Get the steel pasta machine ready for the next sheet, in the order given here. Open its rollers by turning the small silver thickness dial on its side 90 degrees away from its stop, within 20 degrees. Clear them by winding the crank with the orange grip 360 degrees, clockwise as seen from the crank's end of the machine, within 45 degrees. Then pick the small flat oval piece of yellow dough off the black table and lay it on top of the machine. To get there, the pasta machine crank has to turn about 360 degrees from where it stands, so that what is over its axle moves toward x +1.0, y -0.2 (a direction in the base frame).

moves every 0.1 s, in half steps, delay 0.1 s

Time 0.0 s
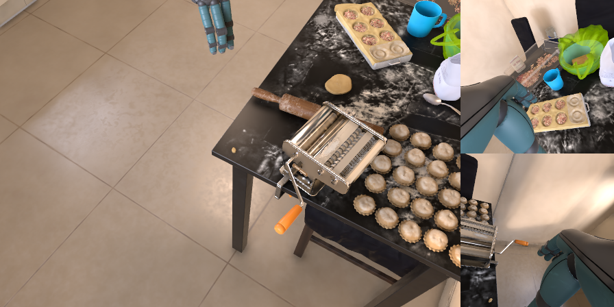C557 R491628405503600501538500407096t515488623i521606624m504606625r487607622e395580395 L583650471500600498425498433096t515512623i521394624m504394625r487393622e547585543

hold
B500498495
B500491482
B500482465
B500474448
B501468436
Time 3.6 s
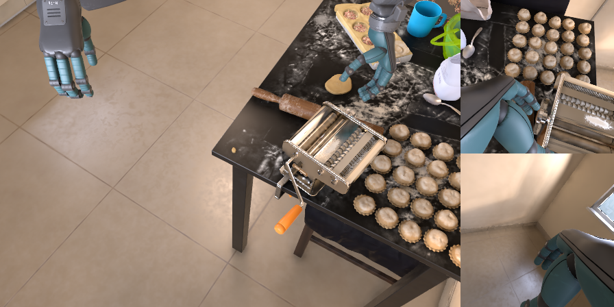C557 R437628373503600500503500400060t515509624i521584625m504584625r488585622e343580396 L574677409434565462427433513066t515494625i521413626m504412625r488412622e562615518

L544544508476514527500
L540540507479512524500
L537536507480512522500
L530530506483510519500
L524526503485508516500
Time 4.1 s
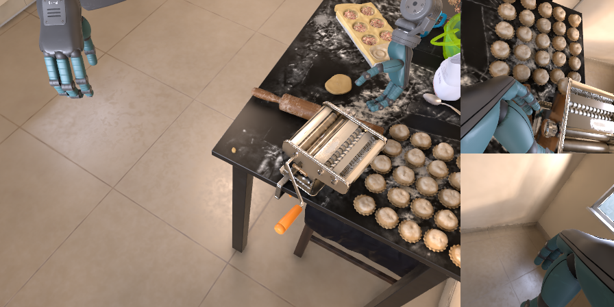C557 R437628373503600500503500400060t515509624i521584625m504584625r488585622e343580396 L584686411418541460445424534066t515494625i521413626m504412625r488412622e563630516

L519520503489506512500
L513516501492506509500
L507508501
hold
hold
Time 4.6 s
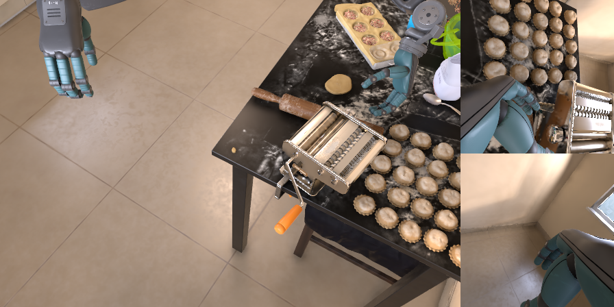C557 R437628373503600500503500400060t515509624i521584625m504584625r488585622e343580396 L587690412413532462453422542066t515494625i521413626m504412625r488412622e561637510

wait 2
R500500497
R501504490501500496500
R502510483500500492500
R503514473501500487500
R504520466501500484500e480532493
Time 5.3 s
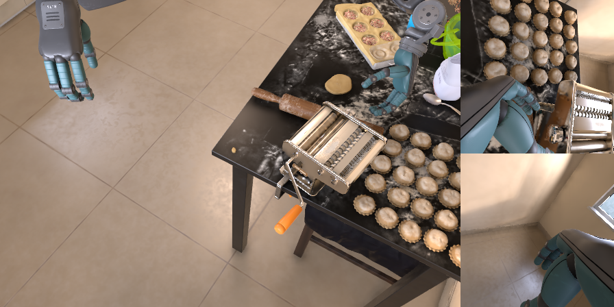C557 R437629371506600500503500400060t515509624i521584625m504584625r488585622e342582396 L587690412413532461453422542066t515494625i521413626m504412625r488412622e561637511

R505526456502500480500e475540491
R505532450500500476500e471550490
R507538444501500472500e468562487
R509546443500498470500e467572489
R506552440498498469500e468582490
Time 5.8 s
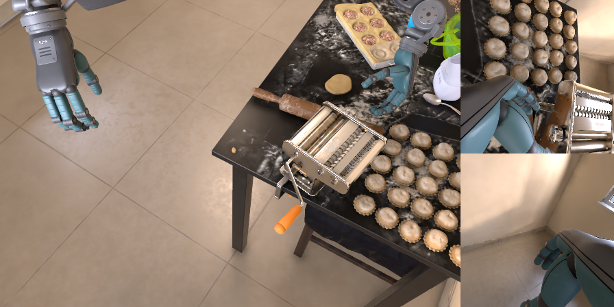C557 R440636360524597502504501400060t515509624i521584625m504584625r488585622e336593393 L587690412413532461453422542066t515494625i521413626m504412625r488412622e561637511

R504558439496498469500e469590493
R504562436496500469500e473598494
R504566433493500472500e480604495
R501566431487502475500e486610495 Le500494500
R501568431484502482500e497610497
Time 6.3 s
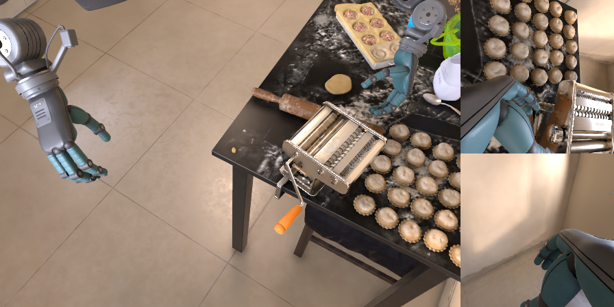C557 R442650344549587500505498400060t515509624i521584625m504584625r488585622e329617391 L587690412413532461453422542066t515494625i521413626m504412625r488412622e561637511

R505570432480504490500e510610495
R514572434477504495500e524606492
R527570443476502500500e535596488
R543570455475498504500e546590485
R562566470473494506500e557582482
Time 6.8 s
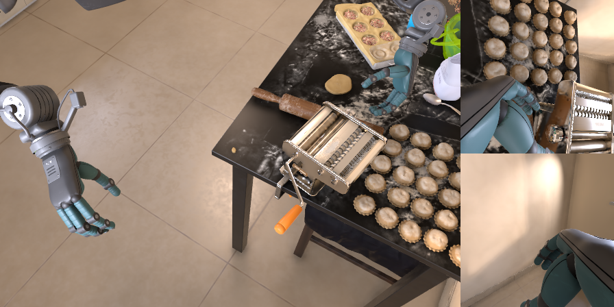C557 R446668326557581485502480402060t515509624i521584625m504584625r488585622e332643389 L587690412413532461453422542066t515494625i521413626m504412625r488412622e561636510

R581560485471490509500e567574480
R598552499469486510500e574564478
R608540514468482511500e580554478
R616532527467480513500e582544478
R618520537465478512500e584534479
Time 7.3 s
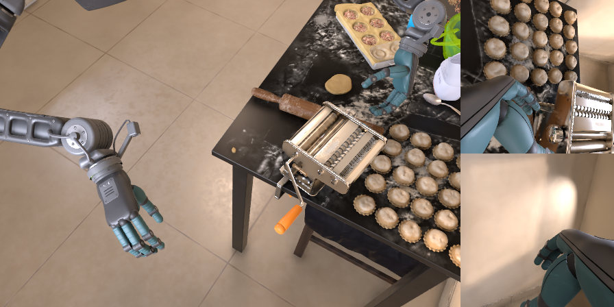C557 R465681323554579472513459410060t515509624i521584625m504584625r488585622e350661384 L587690412413532461453422542066t515494625i521413626m504412625r488412622e561636510

R617510544465478512500e583526480
R611502550464478510500e579518485
R606498553465478509500e573510485
R595494553468478509500e566504487
R583492551471480509500e558502490
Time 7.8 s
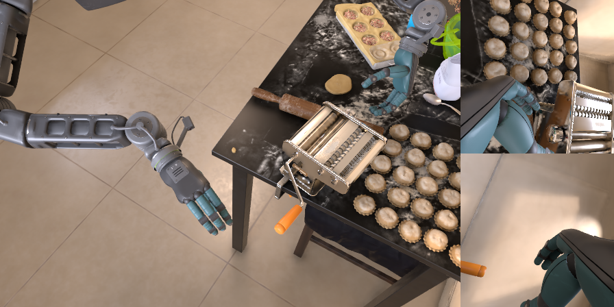C557 R497684335554572457535434433060t515509624i521584625m504584625r488585622e370667380 L587689412413532462453422542066t515494625i521413626m504412625r488412622e561636510

R569490546473484506500e549498493
R554490541478486504500e541496494
R541492532483490504500e529496494
R528494523489492503500e521498498
R515498511e510498498
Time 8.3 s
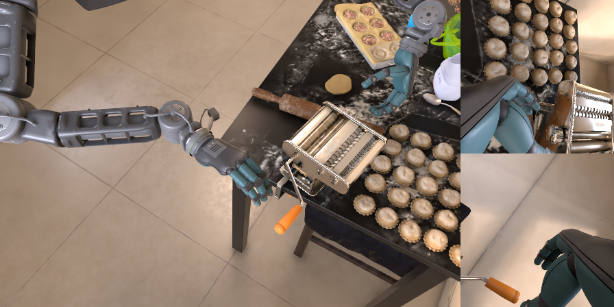C557 R513681345557565449545424454060t515509624i521584625m504584625r488585622e383667378 L587690412413532462453422542066t515494625i521413626m504412625r488412622e561637510

hold
hold
hold
hold
R500500500499500499500 L491510492t500496500i500503500m500505500r500505500
L478522483
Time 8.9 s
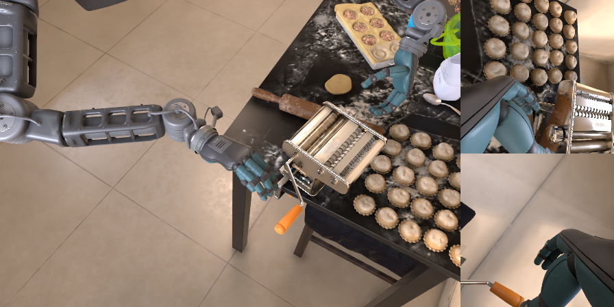C557 R515680347557564449547423457060t515509624i521584625m504584625r488585622e384667377 L587690412413532462453422542066t515494625i521413626m504412625r488412622e561637510

R499500501500500500500 L465530476t500496500i500504500m500505500r500505500
L461528475t500496500i500503500m500505500r500505500
R500500500 L461522478t500496500i500504500m500505500r500505500
L465518482t500496500i500504500m500505500r500505500
L472512486t500496500i500504500m500505500r500505500e501498496
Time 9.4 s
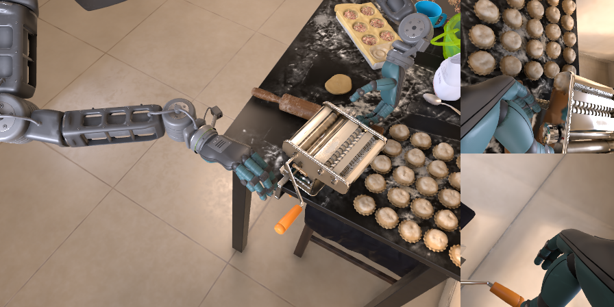C557 R515680347558563448547423458060t515509624i521584625m504584625r488585622e384667378 L579696407413532462453422542054t515488625i521418626m504420625r488420622e561639510

L477510490t500496500i500505500m500505500r500505500
L484504491t500496500i500505500m500505500r500505500
L490506496t500496500i500506500m500505500r500505500
Lt500495500i500506500m500505500r500505500
Lt500495500i500506500m500505500r500505500
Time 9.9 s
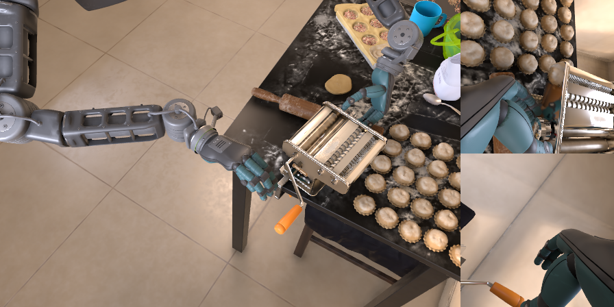C557 R515680347558563448547423458060t515509624i521584625m504584625r488585622e384667378 L574698404413532461453422542041t515483625i521425626m504428625r488428622e561639510

Lt500495500i500507500m500505500r500505500
Lt500498500i500507500m500505500r500505500
Lt500500499i500507499m500505500r500505500
L497500497i500507499m500505500r500505500
Li500502500m500502500r500505500
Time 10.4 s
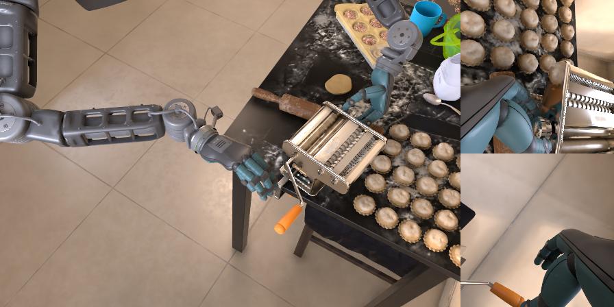C557 R516680348558563448547423458060t515509624i521584625m504584625r488585622e384667378 L574698404413532461453422542030t515479625i521433626m504435625r488436622e561639510

Lt501481496i500510497m500503498r500504500
Lt503464489i500519493m500508496
Lt505454480i499527488m500512494
hold
L498498496493500493500t505455479i497528488m501512495r500502500
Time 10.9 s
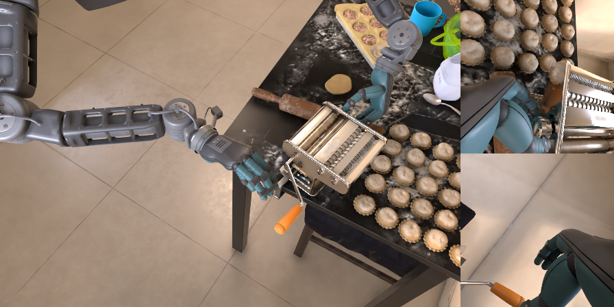C557 R515681348558563448547423458060t515509624i521584625m504584625r488585622e384667378 L574698405413532461453422542025t516477624i523435626m504438624r488441622e561639510

L498494493485502487500m501509497
L498492493476502479500r500501500
L497494494473502473500
L496494496472500472500
L496494496470500470500i497529487m501511495
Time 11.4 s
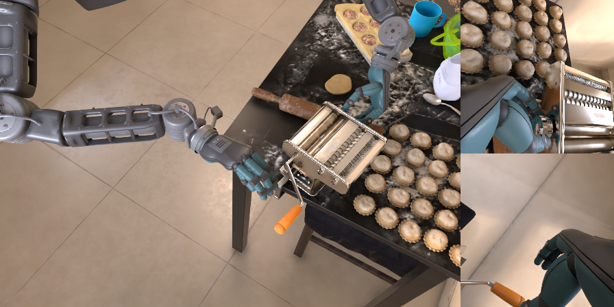C557 R515681348558563448547423458060t515509624i521584625m504584625r488585622e384667378 L574698405418539457443435550023t517476624i523435626m503439625r488443622e562639517

L496494496470500470500
L497494497470502470500e500506535
L497496497472502472500t503457480
L497496497472500472500
L497496497470498470500
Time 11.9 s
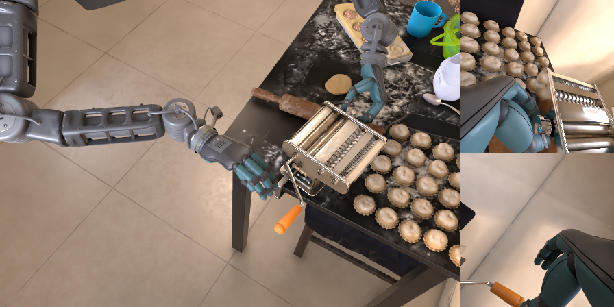C557 R515680348558563448547423458060t515509624i521584625m504584625r488585622e384667378 L574698405428547449431462562023t517474624i518433626m502438625r488442622e562641527

L496496499472498469500
L496496499472500469500
L496496499473500470500t503458481m502513494
L496496499472500472500
L496496499472500472500
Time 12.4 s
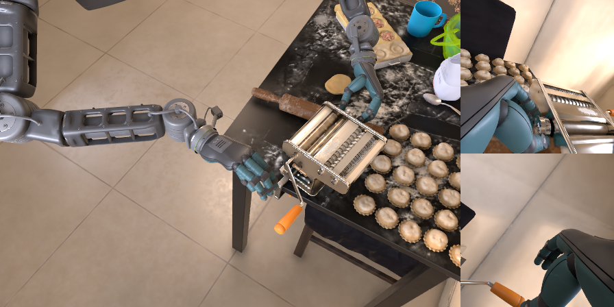C557 R515681348558563448547423458060t515509624i521584625m504584625r488585622e384667378 L574698405442551436426500567024t515474624i518433626m502438625r488442622e560650535

L497496500470500470500
L497496500470500470500
L497498500470500470500
L499498501472498472500
L497498503472498472500
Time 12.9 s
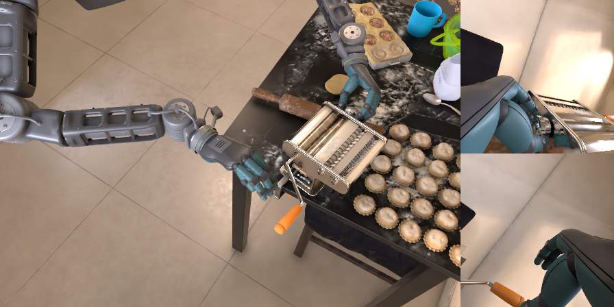C557 R515681348558563448547423458060t515509624i521584625m504584625r488585622e384667378 L573697404455547424431535563024t515475624i518434626m502438625r488442622e548672539

L499498504475498472500t503458481i502531487m503514493
L500498503477500474500e441562479
L500498503479500478500
L499498504482500481500
L499498504487500485500
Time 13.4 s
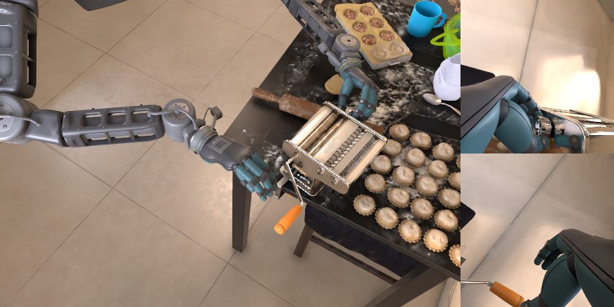C557 R515681347558563448547423458060t515509624i521584625m504584625r488585622e384667378 L573697404465539415442562553024t515475624i520434626m503438625r488442622e532690535

L500498503492500490500
hold
hold
R511512494t500505500i500495500m500495500r500495500 L502498504t502468489i500524492m501511495
R521524486 Lt500488497i500508498m500504498
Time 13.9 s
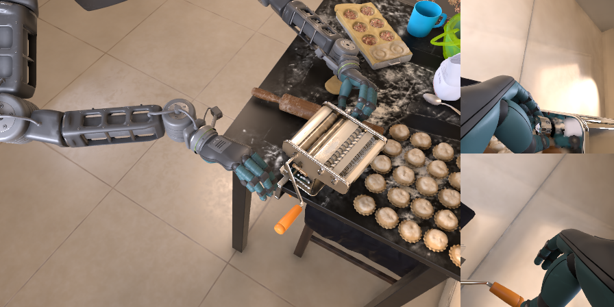C557 R515680347558563448547423458060t515509624i521584625m504584625r488585622e384667378 L573697404468536412446569548024t515475624i520434626m504438625r488442622e527694532

R530534479t500505500i500495500m500495500r500495500 L503498506t500501500i499499500m500499500r500499500
R533538476t500504500i500495500m500495500r500495500 L502498507t500503500i499496500m500497500r500496500
R535542473t500504500i500495500m500495500r500495500 L508498510t500504500i499495500m500495500r500494500
R537540474t500504500i500495500m500495500r500495500 L511498515t500513499i500484499m501486499r500481500
R534538474t500504500i500495500m500495500r500495500e542508511 L520498523t500524499i500475499m501471498r500474501e512488516
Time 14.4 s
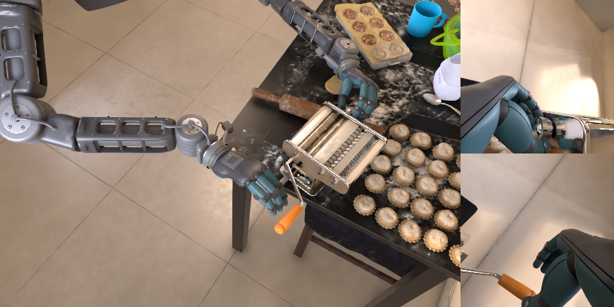C557 R522688343558563448547423458047t515515624i521577625m504577625r488578622e392671380 L573697405468536412446570548030t515478624i521431626m503434626r488440622e527694532

R531534474t500504500i500495500m500495500r500495500e540504509 L523496531503500500500t500525500i500474499m501469499r500468500
R527530476t500504500i500495500m500495500r500495500e537506509 L526494540515498498500m500479500
R523528480t500504500i500495500m500495500r500495500e533508511 L525490544528494496500t500507500m500492500r500486499
R519522485t500504500i500495500m500495500r500495500e526504510 L521490546535492494500
R516516488t500504500i500495500m500495500r500495500e523502507 L512490540532492494500
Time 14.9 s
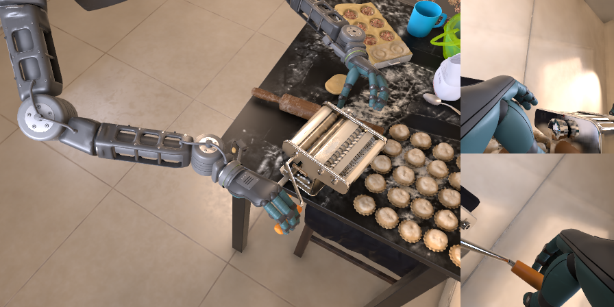C557 R530697336558563448547423458033t515521624i521569625m504569625r488570622e401673383 L579696413470542415447567552090t515506624i521401625m504401625r488404622e534687542

R509510490t499505500i500495500m500495500r500495500 L504492531527494494500
R505508491500502500500t499505500i500495500m500495500r500495500 L498494526521494495500
Rt500505500i500495500m500495500r500495500 L498494520517496496500
Rt500505500i500495500m500495500r500495500 L499498516513498498500
Rt500505500i500495500m500495500r500495500 L502498510
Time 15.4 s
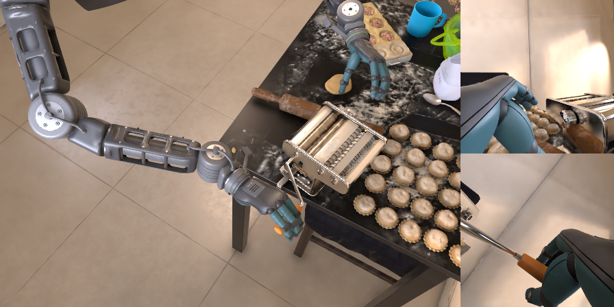C557 R533700333557563448547422457019t515528624i521561625m504562625r488562622e405673384 L581695422478563426446555563091t515506624i520400625m504401625r488400622e547665556

Rt500505500i500495500m500495500r500495500 L499500504503500500500
Rt500505500i500495500m500495500r500494500
Rt500505500i500494500m500495500r500494500
Rt500505500i500499500m500496500
Rt500505500
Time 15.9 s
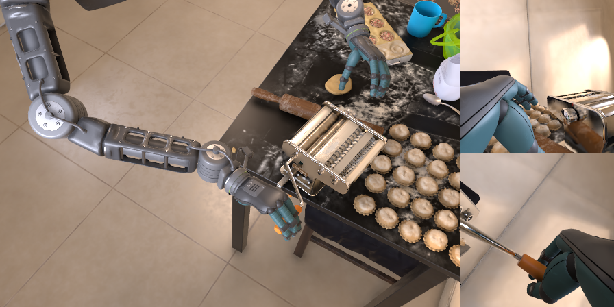C557 R533700333557563448547423457005t515535625i521555626m504554625r488554622e405673384 L581695424478567429445552565091t515506624i520400625m504401625r488400622e549661557

Rt501509497i499491497m500498499r500495500
Rt503525489i499481493m500494496
Rt505537478i498472486m501490493
Rt505538476i495471484m501490494
Rt503536478
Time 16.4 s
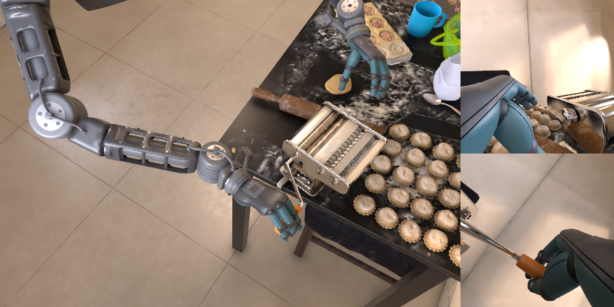C557 R533700333557563448546423457000t518542623i527552626m505546622r488547622e405673384 L581695424478567429445552565091t515506624i520400625m504401625r488400622e549661557

Rt504532481i496471484m499496498r501493496 L500500500
hold
hold
R499510501r502497498
R497524503
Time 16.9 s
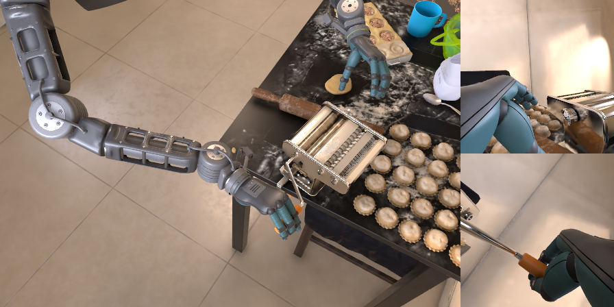C557 R533700333557563448547423457000t515544621i521553625m504543620r487544620e405673384 L581695424478567429445552565091t515506624i520400625m504401625r488400622e549661557

R495544506
R489554509500500503500m501496498
R481562518502500504500
R472562525503500506500e481518509
R463556534504500504500t505531482m501496497r500497498e468516506
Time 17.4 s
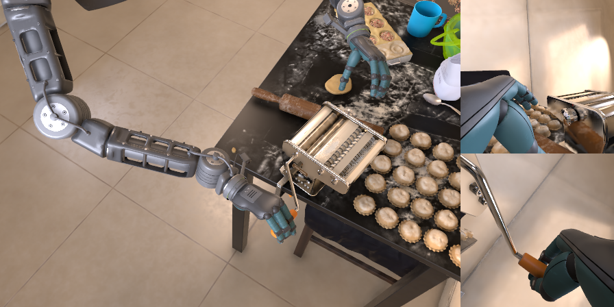C557 R531710335557564449547423457000t515545621i521553625m504543621r488545620e405677387 L581695424478567429445552565091t515506624i520400625m504401625r488400622e549661557

R458548540504500504500e459516503
R453538546503500506500
R449526548503500506500
R447512549503500506500i497470483m501495496r501498500
R447502549503500506500
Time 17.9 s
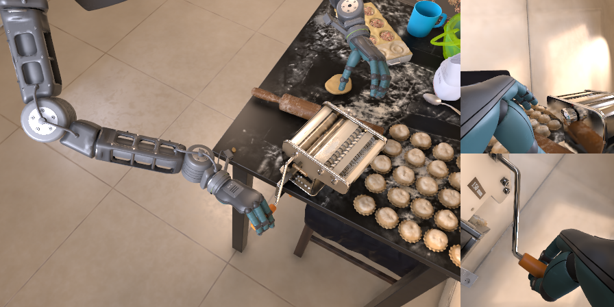C557 R520722345554568451551427454000t515544621i521553625m504543620r488545620e394681389 L581695424478567429445552565091t515506624i520400625m504401625r488400622e549661557

R449488551503500506500e442492493
R450478549504500504500e444486490
R456466546503500503500t504531483m500496498r501496498e448484488
R461456540503500503500
R466448534
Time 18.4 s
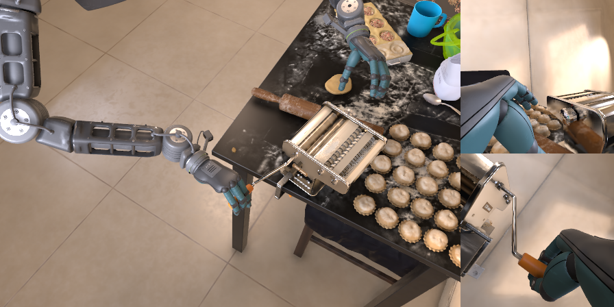C557 R507719357552572453553430451000t516544621i522552625m505542620r488545621e380680387 L581695424478567429445552565091t515506624i520400625m504401625r488400622e549661557

R473440530
R483434522
R489428515e485472484
R499426507499500499500t503530483m500495496e496472480
R507426498
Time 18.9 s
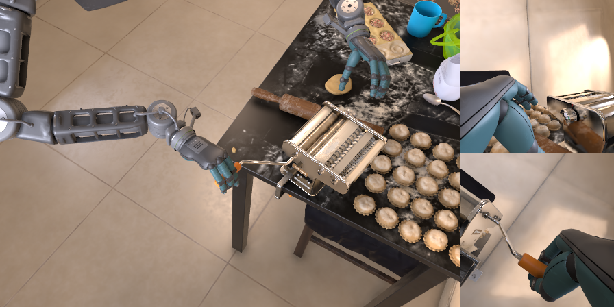C557 R500705363551573454553431451000t516544621i521552625m505543620r488545621e372675384 L581695424478566429445552565091t515506624i520400625m504401625r488400622e549661557

R518428489497500497500
R526428480496500496500
R535436473494500495500
R541444467494500495500
R546454461496500496500e542486487
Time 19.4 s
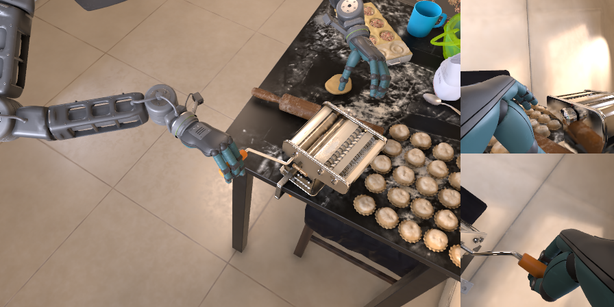C557 R503688360552571453552429452000t516544621i521552625m505542620r488545621e375670380 L581695424478567429445552565091t515506624i520400625m504401625r488400622e549661557

R552462455496500496500e547486486
R557476452494500495500e551492492
R558488450494500495500e554498497
R556502451496500496500e554502503
R556514451496500496500t503529484e554508506
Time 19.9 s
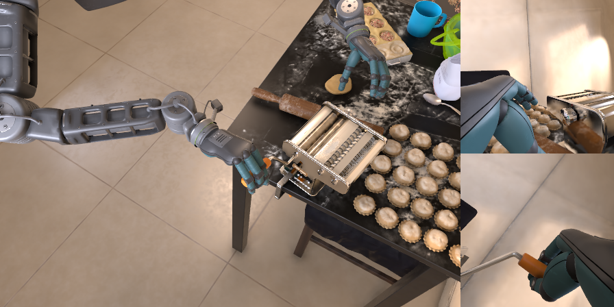C557 R516679348556566450549425455000t516544621i521552625m505542620r488545621e386668378 L581695424478567429445552565091t515506624i520400625m504401625r488400622e549661557

R553528453496500496500e553512510
R549538458e552514514
R541550464497500497500e548516519
R534556471
R524560479
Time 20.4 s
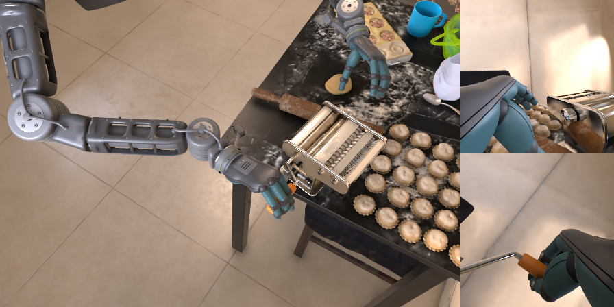C557 R528685338557564448547423457000t516544621i521552625m505542619r488545620e398670381 L581695424478567429445552565091t515506624i520400625m504401625r488400622e549661557

R514556488
R508550494
R504542498t502529485
R501534501
R499524501500500503500
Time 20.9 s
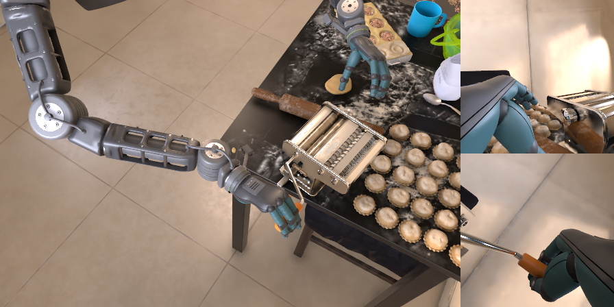C557 R533698333558562448546422458000t516544621i521552625m505542619r488545620e405675386 L581695424478567429445552565091t515506624i520400625m504401625r488400622e549661557

R497514503
hold
hold
hold
hold
Le494512500
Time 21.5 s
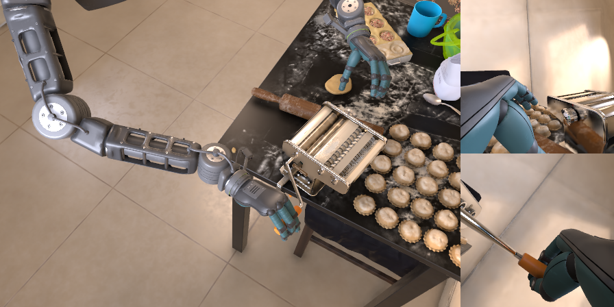C557 R533702333557563448547423457000t516544621i521552625m505542619r488545620e405676387 L581695424478567429445552565091t515506624i520400625m504401625r488400622e549661557

Le489520501
Rt501528486i497470483m500494496 Le486526501
Le484530497
Le480536498
Rt501526487i497474486r500497498 L500500503e476538497
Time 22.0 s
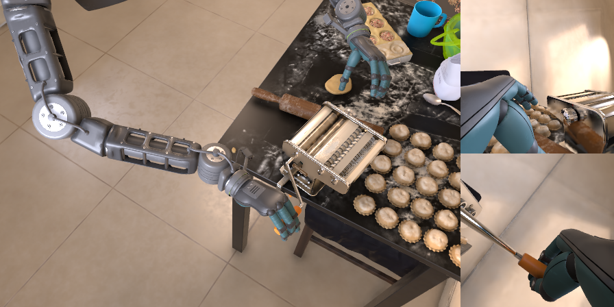C557 R533702333557563448547423457000t515544622i521552625m505542619r488545620e405676387 L581695424478567429446552566091t515506624i520400625m504401625r488400622e547666557

R497500503t500512495i499487494m500498498r500499499 L499502510506498500500e487514505
R497498503t500499500i500501500m500501500r500501500 L498504520510496498500e505478518
Rt500497500i500502500m500503500r500503501 L496506531518494495500e524438530
R496498504t499496500i499504500m500505500r500504500 L492508541525494496500e527422535
R495494506t499484502i500516500m500521504r500523502 L490510547531494496500e516436533
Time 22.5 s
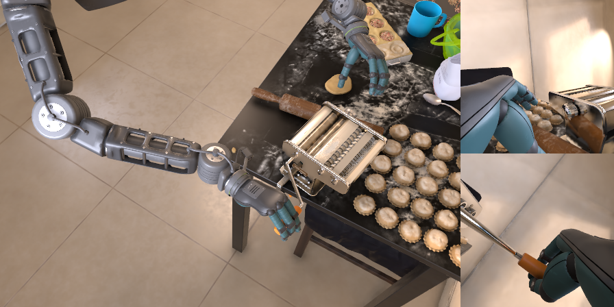C557 R533702333557563448547423457000t516542622i522554626m505543620r488546620e405676387 L581695426480570431445550567091t515506624i520400625m504400625r488400622e546665560

R491490510t498466502i501530498m500537504r500534500 L491514549535492494500e503460530
R482482514t499463502i499532499m500536504r500541499 L492518547536490493500
R474474520t500477501i499521500m500522503r500524499e467494486 L494520543538490491500
R463462529t500491500i499508500m499513501e452490481 L492522539538490494500
R454452533i500501500e441488482 L493524534538490494500
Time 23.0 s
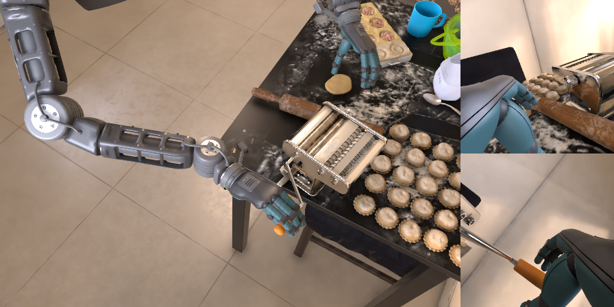C557 R530698336557563448547423458065t515506624i521588625m505583625r488589621e401676385 L579700440489589456442530576091t515506624i520400625m504400625r488400622e547654567

R449450535e440486483 L496526529536490493500
R452454532m500501500e445484486 L494530524536490493500
R457460526e454486488 L495528517534492493500
R463466520e460488491 L495524512529494494500
R471472514e469490493 L498522509525494496500
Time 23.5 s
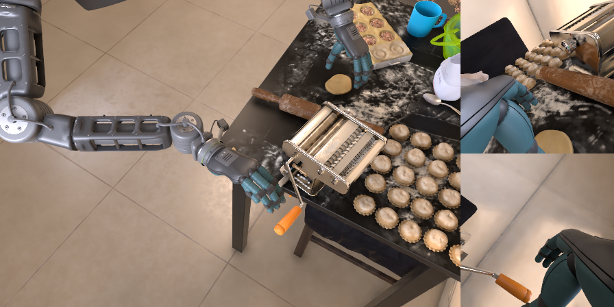C557 R519688344557563448547423458070t515504624i521589625m504589625r487590621e386672381 L578707448497599483436511576091t515506624i520400625m504400625r488400622e548656564

R478478510e477490495 L499522507520496496500
R486488506e486494498 L499522507513498498500
Re493498499 L500522506
L499518504
hold
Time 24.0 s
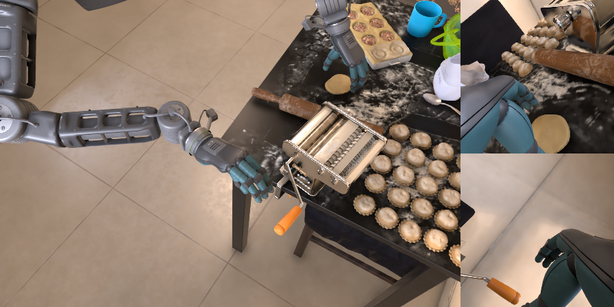C557 R512682347557563448547423458070t515504624i521589625m504589625r487590621e381670380 L577712451500600500434500575091t515506624i520400625m504400625r488400622e548660559

hold
hold
hold
L500502500
L501506501
L501508501
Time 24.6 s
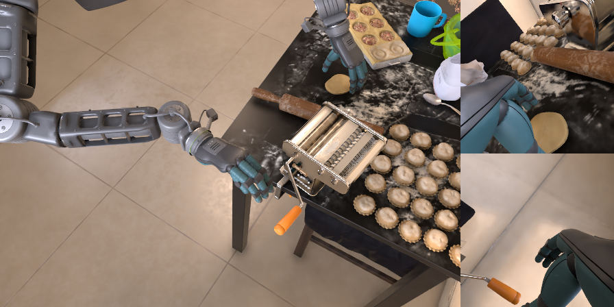C557 R513682347557563448547423458070t515504624i521589625m504589625r487590621e381670380 L577714451500600500434500575091t515506624i520400625m504400625r488400622e548661560

L500508500
L500508500
L500508500
L500508500
L500510500
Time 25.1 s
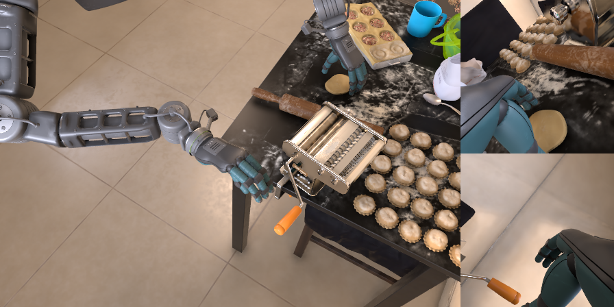C557 R513682347557563448547423458070t515504624i521589625m504589625r487590621e381670380 L577716451500600500434500575091t515506624i520400625m504400625r488400622e548661560

L500510500
L500510500
L500508500
L500508500
L501508501
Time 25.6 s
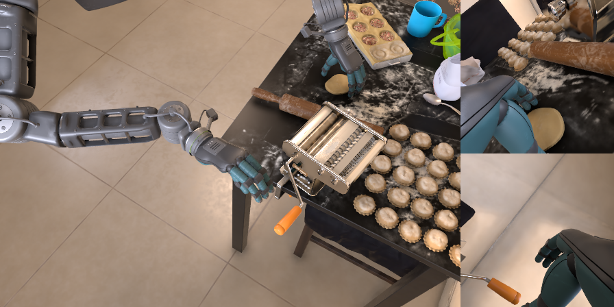C557 R513682347557563448547423458070t515504624i521589625m504589625r487590621e381670380 L577719451500600500434500575091t515506624i520400625m504401625r488400622e547662559

L500500500
Lm500499501
hold
hold
hold
hold
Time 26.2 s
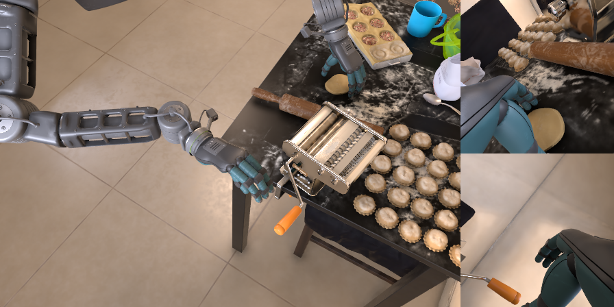C557 R513682347557563448547423458070t515504624i521589625m504589625r487590621e381670380 L577719451500600500434500575091t515506624i520400625m504401625r488400622e547663559

Lt500498500i501502500m500501500
L501502501t500494500i501506500m500505500r500504500
Lt500494500
Lt500494500i500506500m500505500r500504500
Lt500494500i500506500m500505500r500504500
Lt500494500i500506500m500505500r500504500
L499500501t500494500i500506500m500505500r500504500
